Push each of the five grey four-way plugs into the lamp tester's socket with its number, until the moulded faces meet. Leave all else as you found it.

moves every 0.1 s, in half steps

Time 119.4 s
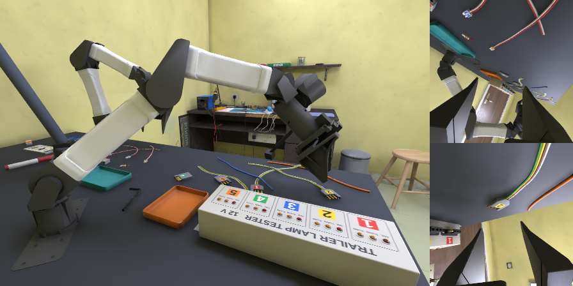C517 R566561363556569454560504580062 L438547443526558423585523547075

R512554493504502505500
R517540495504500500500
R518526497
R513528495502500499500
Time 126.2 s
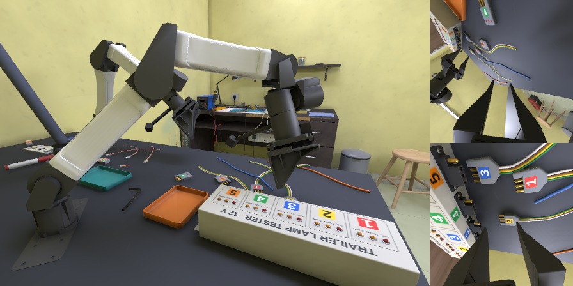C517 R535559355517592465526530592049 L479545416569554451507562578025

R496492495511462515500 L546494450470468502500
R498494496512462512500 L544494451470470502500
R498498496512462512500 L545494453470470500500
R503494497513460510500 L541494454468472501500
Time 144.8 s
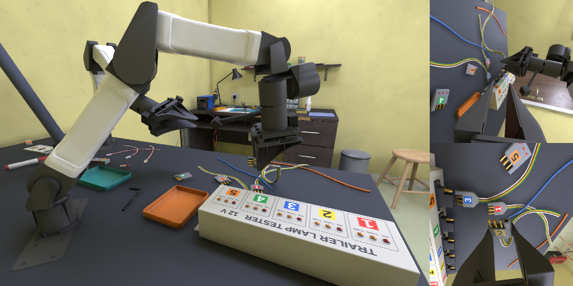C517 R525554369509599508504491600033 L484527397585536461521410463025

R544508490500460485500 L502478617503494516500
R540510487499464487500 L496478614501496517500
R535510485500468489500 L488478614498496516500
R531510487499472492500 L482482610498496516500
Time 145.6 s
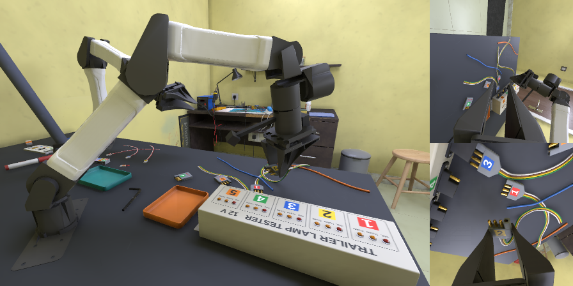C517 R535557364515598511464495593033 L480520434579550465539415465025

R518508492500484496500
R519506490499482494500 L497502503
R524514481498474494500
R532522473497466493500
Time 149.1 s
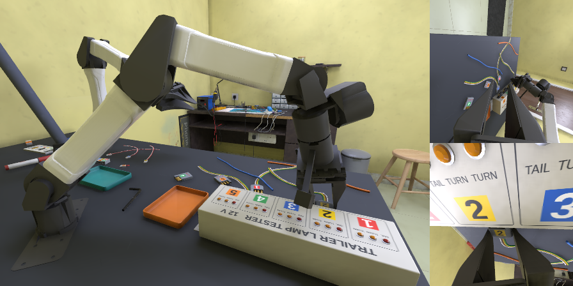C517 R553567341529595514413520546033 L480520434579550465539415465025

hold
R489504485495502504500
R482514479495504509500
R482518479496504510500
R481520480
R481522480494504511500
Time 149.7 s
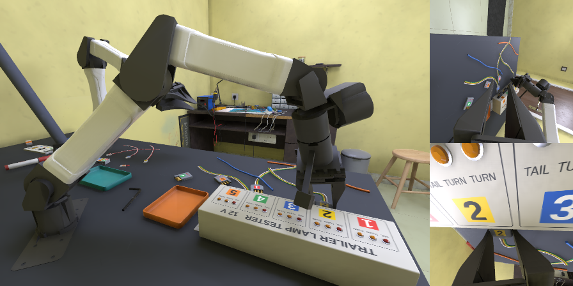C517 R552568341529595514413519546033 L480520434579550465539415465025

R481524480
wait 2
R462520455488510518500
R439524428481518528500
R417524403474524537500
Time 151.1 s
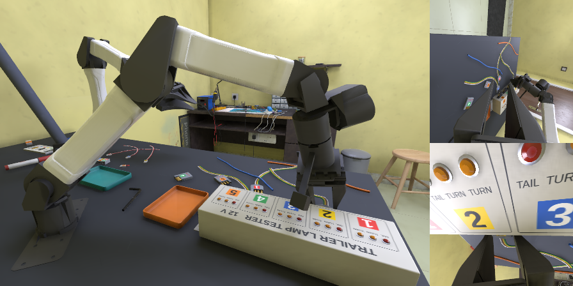C517 R550568337526596509416518552033 L480520434579550465539415465025

R216472214413554617500
R215472213410542621500
R217470212411528623500
R221472212412516624500
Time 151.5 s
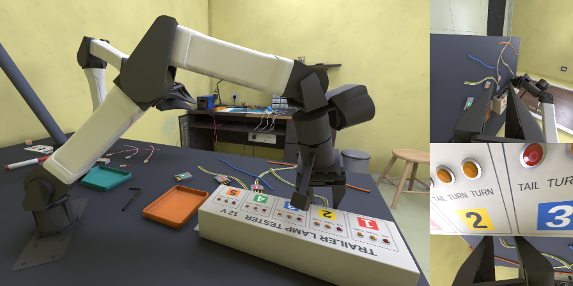C517 R549568337525596509416517551033 L480520434579550465539415465025

R226474212413516622500
R226472214411534618500
R223472216410554614500
R219470217409568613500
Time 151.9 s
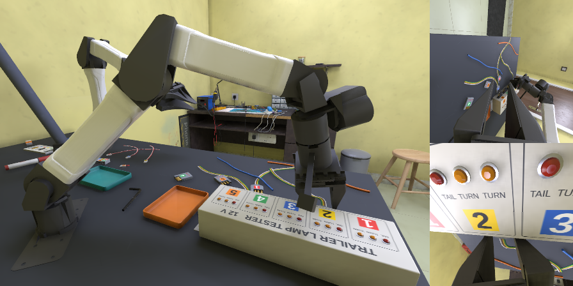C517 R548569336523597509412517544033 L480520434579550465539415465025

R219470222409572613500
R220470224410554616500
R222472220411538618500
R225474217410526621500
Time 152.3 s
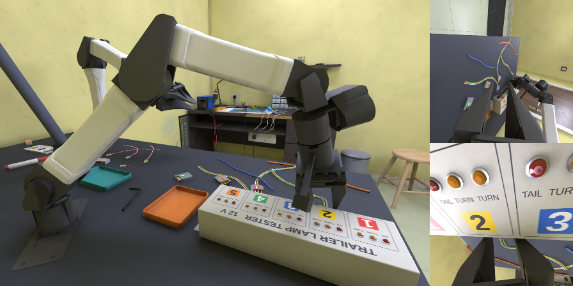C517 R548568336524597509414517547033 L480520434579550465539415465025

R228476218410520621500
R225474217411532618500
R222472218410550616500
R216472221408562615500
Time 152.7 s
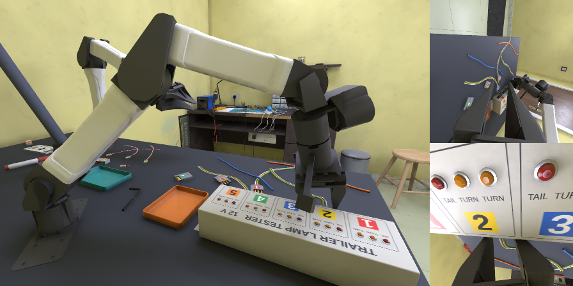C517 R548568336524597510412517545033 L480520434579550465539415465025

R214470222408568615500
R214470220409558617500
R217470218409544619500
R219472217410534621500
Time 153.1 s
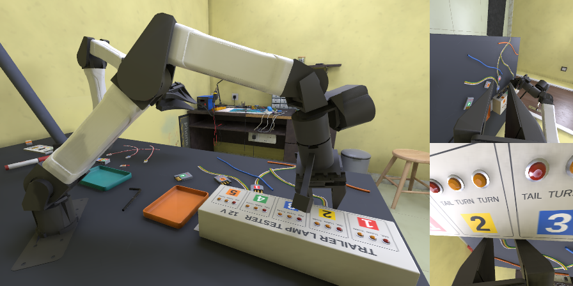C517 R548568336524597509414517548033 L480520434579550465539415465025

R220472215409528623500
R218470215407542620500
R217468218409554617500
R217468218409552619500
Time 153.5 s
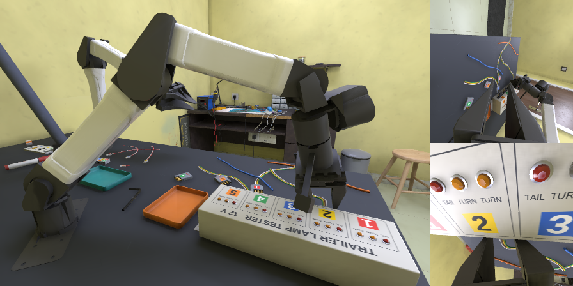C517 R548568336524597509413517547033 L480520434579550465539415465025

R220470219411544618500
R240478237416540610500
R260488257425538599500
R284496279431538588500
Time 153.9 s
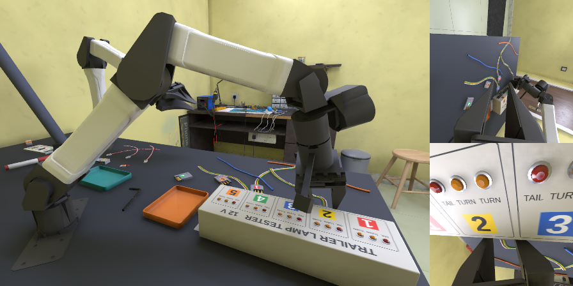C517 R549568336525596510413518547033 L480520434579550465539415465025

R308504299440536580500
R331508322447532570500
R356512344456528560500
R379514369463526551500
R401516394472522540500
R427510420480516530500
R452506449490512522500
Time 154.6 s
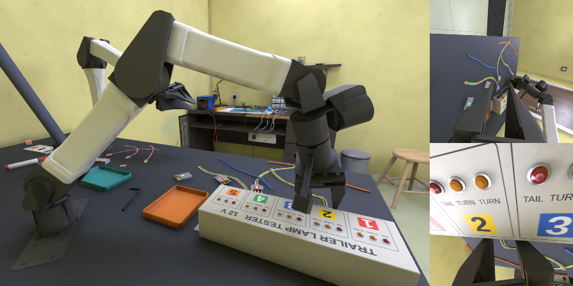C517 R550568337527596511413519546033 L480520434579550465539415465025

R473500477497506512500
R493494505505500502500
R511488532513494495500
R526482550517490488500
R518484527511494491500
R506488499503500497500
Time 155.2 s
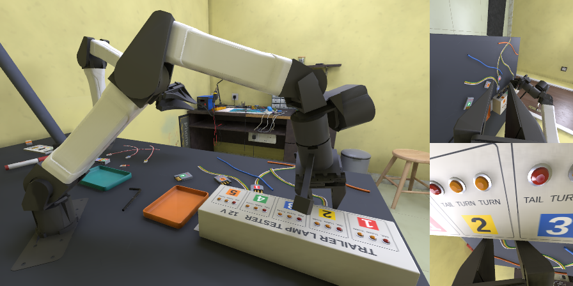C517 R551568338528595513413520545033 L480520434579550465539415465025

R503490497502502499500
R504488500
hold
hold
R504488500503500497516
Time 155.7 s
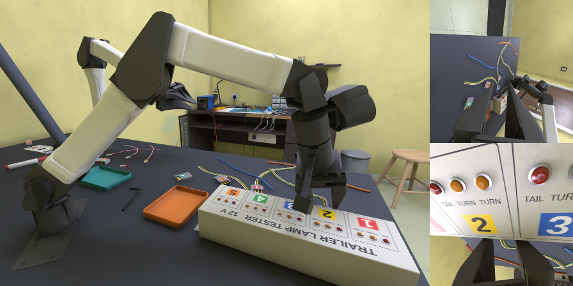C517 R551568338528595513413519546033 L480521434579550465539415465025

hold
R504490500
R504490500501500497500
hold
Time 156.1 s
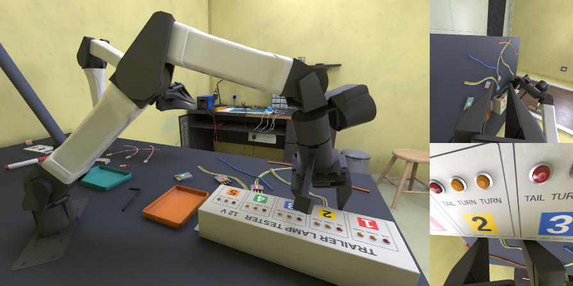C517 R551568338528595513413519545049 L480520434579550465539415465025

hold
hold
R500470504 L519504483502502495500
R495448513502498499500 L542508465504504490500
R478440535504492505500 L566520450505504485500
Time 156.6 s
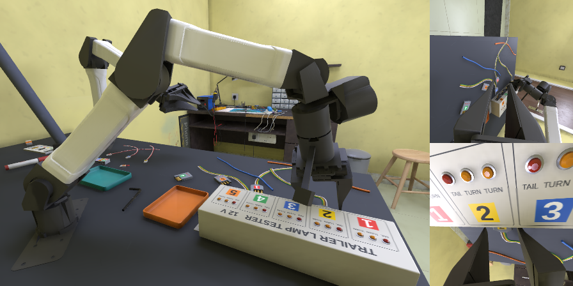C517 R550563339527595514413518545049 L485521430581547465535414463025

R458446566508486509500 L571526442505504485500
R441462590510480513500 L565528442503504486500
R431476599513476514500 L553522451503504486500
R426496592513478514500 L532514469
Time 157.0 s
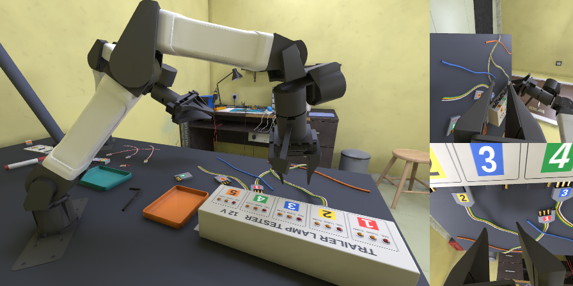C517 R540557356517596523406508534049 L496526421584541464526412461025

R426508581511480515500
R432518564508484514500
R443520550507486510500
R454518539506488508500
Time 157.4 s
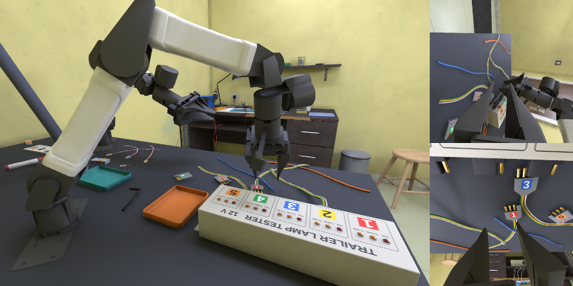C517 R528561367506595529403499524049 L497527420584540464526412461025

R465514530505492507500
R477508518
hold
hold
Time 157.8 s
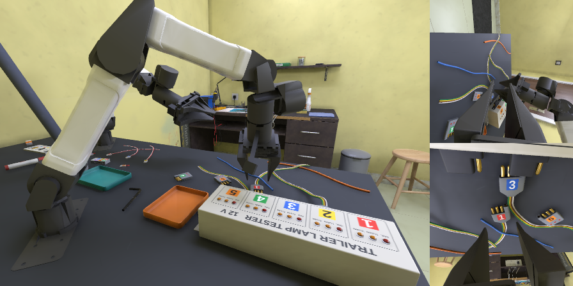C517 R524564370503595531402496522049 L497527420584540464526412461025

R500496504502498499500
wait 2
R503502512500500500495
R506510519
R508522525
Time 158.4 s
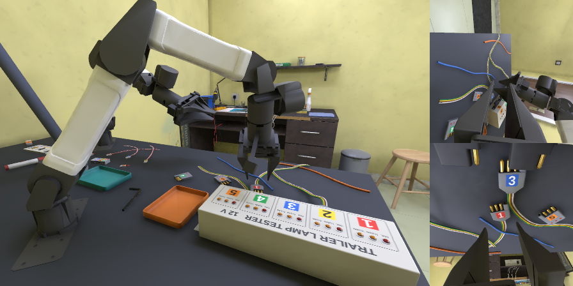C517 R525564372503595531402496521049 L497527420584540464526412461025

R508532523499500503500
R503538516
R499536509
R500522496
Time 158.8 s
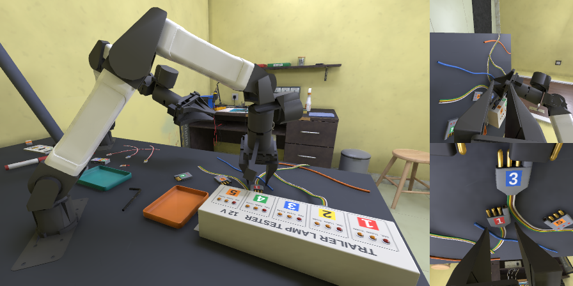C517 R525570374501595530402495521044 L497527420584540464526412461025

R504508483501502497500
R500504480
R500502478
R500498485
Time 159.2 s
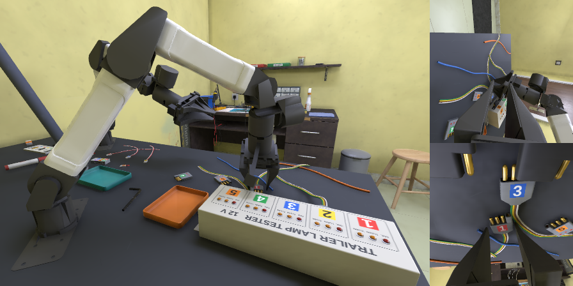C517 R525571371502595531403495522044 L497527420584540464526412461025

hold
hold
hold
R501494497501500497460
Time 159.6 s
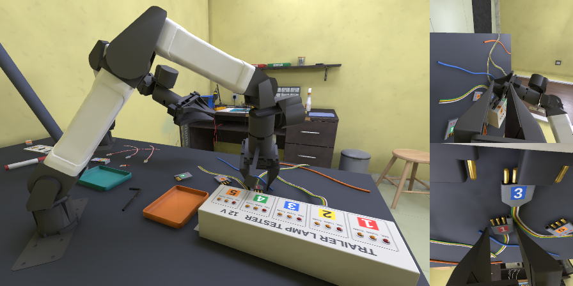C517 R525571371502595531403495522044 L497527420584540464526412461025

R501494497501500497460
R503496497501500497467
R503496497
hold
hold
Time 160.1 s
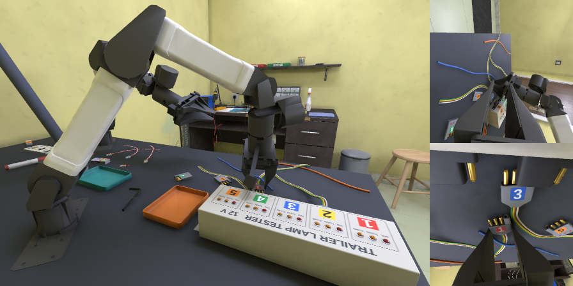C517 R525571370503595531403495522032 L497527420584540464526412461025

R499472498500506500500 L507514466500502496500
R497450497499514503500 L510528437499504492500
R493446494500526504500 L509544409497506488500
R490458496499536507500 L506550402497508488500
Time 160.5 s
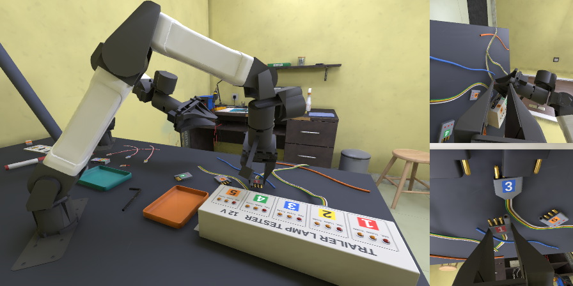C517 R524566370503595530405493530032 L498531411585536461521410461025

R484470498499542507500 L502550397496508486500
R486476497499544507500 L498550399495506487500
R486478497499546507500 L494546414495504489500
R485482500499544509500 L491542432496504491500
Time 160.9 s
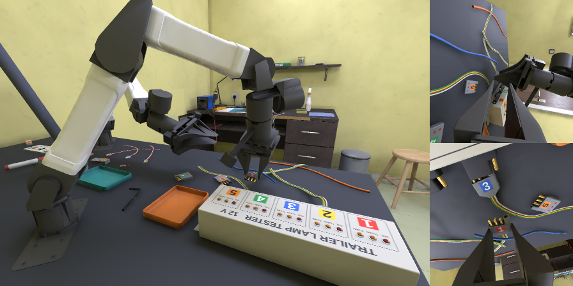C517 R521562370505596528417488555032 L498541393586529457512408463025

R482484499499546509500 L490534452497504493500
R483486501499544509500 L492528466
R486486502499544507500 L496518480499502498500
R488486503499544507500
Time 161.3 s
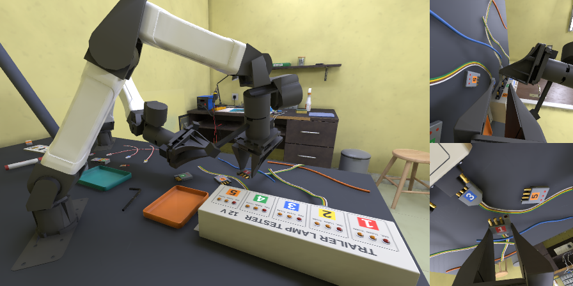C517 R518560371507596526437484576032 L496546386586526455509407464025

R490484502499546507500 L499502494499500498500
R491482504501546506500 L500500496
R493482503501546506500
R492484506501544506500
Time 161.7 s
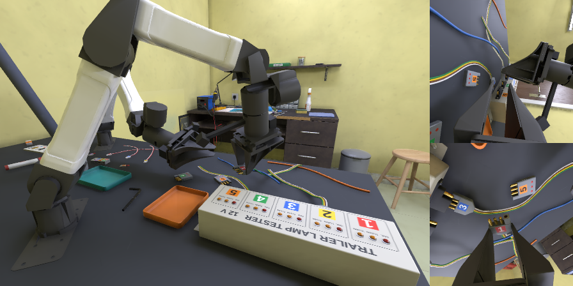C517 R516558372509597524462481591032 L496546386586525455509407464025

R492484506501546506500
R492486508502546506500
R495484509502544506500
R497482508502544506500
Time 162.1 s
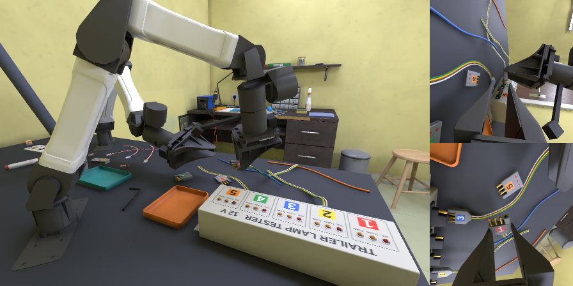C517 R515556374511597522491479597032 L496546386586525455509407464025

R497482503502544504500
R497484503502546504500
R500486504502546506500
R502486506502546506500
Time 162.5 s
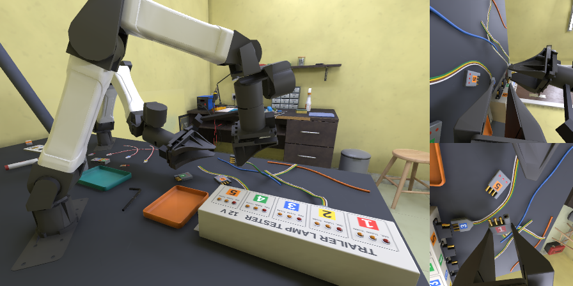C517 R514553375514597519520478596032 L496546386586525455509407464025

R504486505502544504500
R503486503503544503500
R504486500503542503500
R502486504503538503500
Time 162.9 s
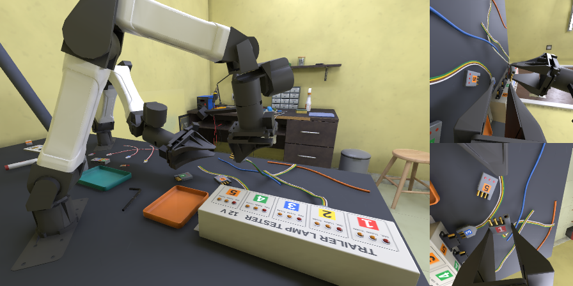C517 R515552376515597517544478587032 L496546386586525455509407464025

R503490503503526501500
R501494497
hold
hold
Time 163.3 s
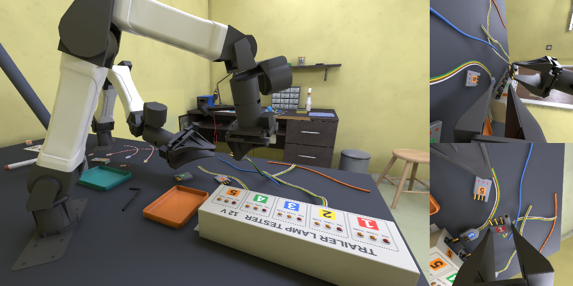C517 R515551377516597517556477580032 L496546386586525455509407464025

L511494491500498500500
L525488483500496500500
L536482472500496500500
L541486469503496501500
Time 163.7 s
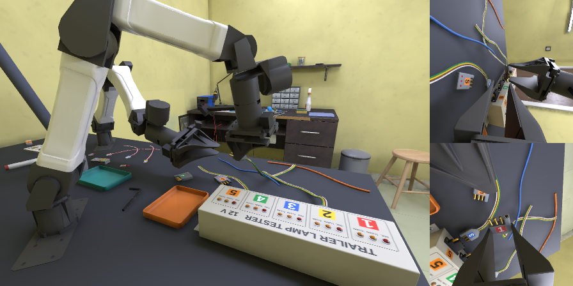C517 R515551377516597517556477580032 L500543384587525457509407465025

L544494470
L541504474
L535510481
L529514487
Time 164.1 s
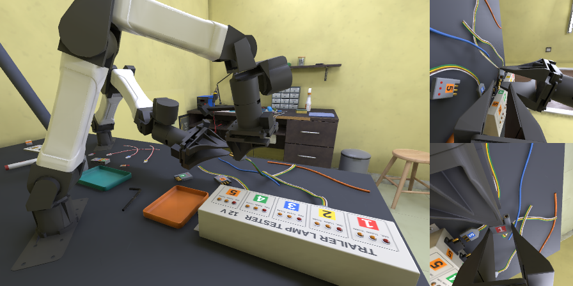C517 R515551377516597517556477580032 L507542379587525458509407464025

L525514492
L521512493
hold
hold
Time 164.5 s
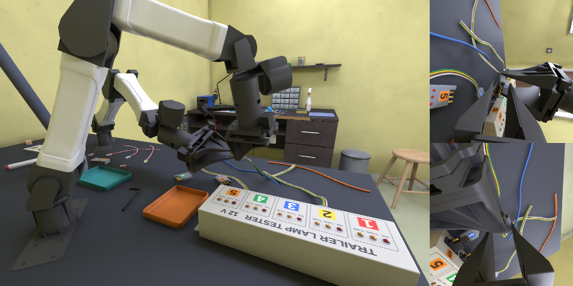C517 R515551377516597517556477580032 L511544377587525458510407464025

hold
L502506499502502499475
hold
hold
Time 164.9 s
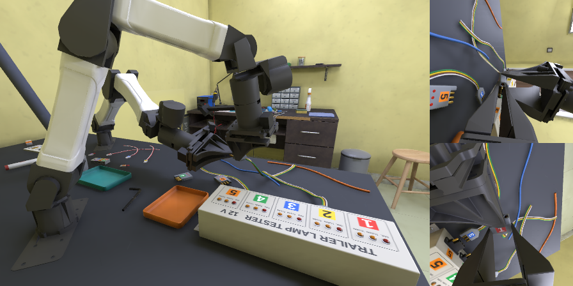C517 R515551377516597517556477580032 L511544377587525458509407464009

L502506499500500500500
hold
hold
R501494497499502498526
hold
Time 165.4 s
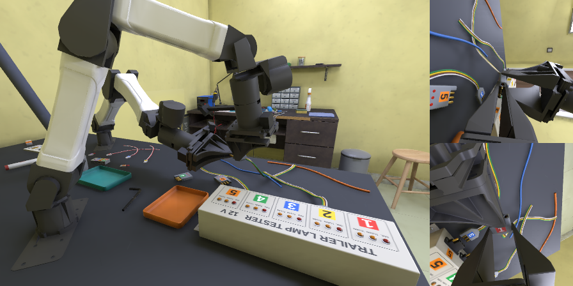C517 R515551377516597517556477580034 L511544377587525458510407464009

hold
hold
R501494497499500498500
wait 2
R503498501488496503500
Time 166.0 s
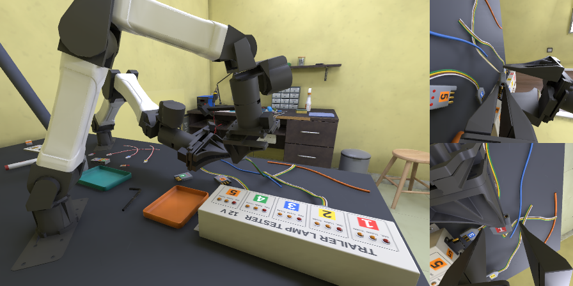C517 R515551377515597516556478580058 L511544377587525458510407464009

R502504504477490508500
R503506503472488510500
R499508503470486511500
R498504501472488510500
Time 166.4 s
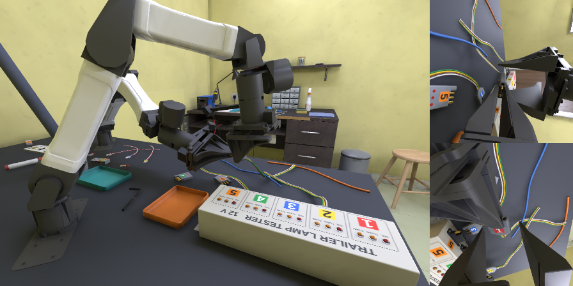C517 R515551377509600499550496586058 L511544377587525458510407464009

R498502501473488509500
R497500499477488508500
R497500499480490504500
hold
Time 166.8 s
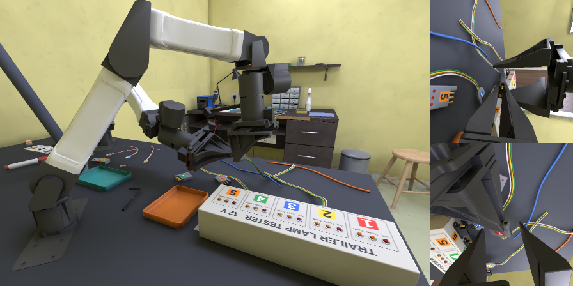C517 R514551377505599486545511589058 L511544377587525458510407464009

hold
hold
R503502501498498501460
R503502501498498501460
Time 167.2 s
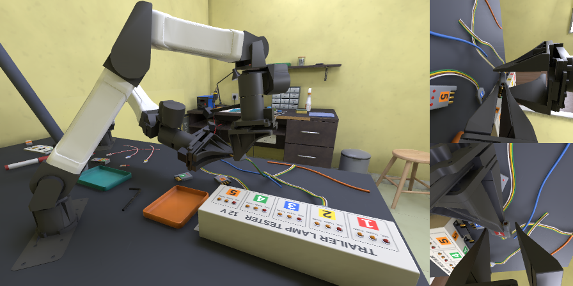C517 R514551377505599485544512589035 L511544377587525458510407464009

R503502501500498500460
R503504501500500500490
R502504504500498500490
R500504504500498500490
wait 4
L502506499500500500516
hold
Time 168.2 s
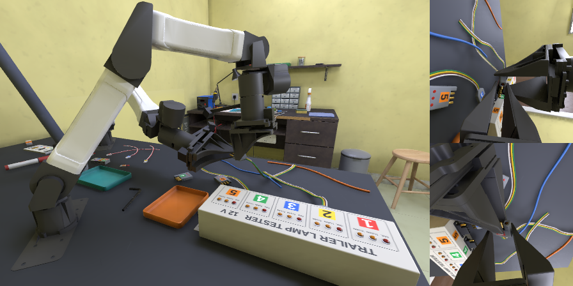C517 R514551377505599485544512589032 L511544377587525458510407464015

L505504502
hold
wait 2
R523504492503498492500 L479496513
R542502482506494484500 L459482532501500502500
